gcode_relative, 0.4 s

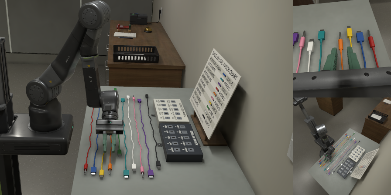R 356 -278 918, 0 -79 -62, -100 0 0, 22. Base. Camera 369 -1478 1664, 9 91 -39, 100 -8 6

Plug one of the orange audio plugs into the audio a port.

G91 G1 X4.8 Y-30.1 Z-25.5
